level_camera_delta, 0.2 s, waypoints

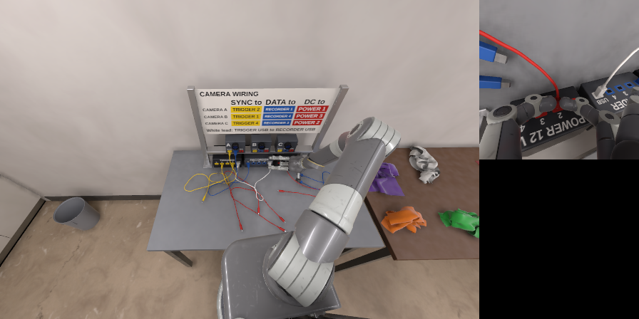R 297 940 680, -31 83 47, -94 -34 -1, 4, tips 0 -17 158, 30 126 155, 0 11 160, -30 126 156. Base. Camera 988, 0 79 62, 100 0 0

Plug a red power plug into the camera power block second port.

R500500507500500500496t500509495i500502498m500486491r500500500 B500500500
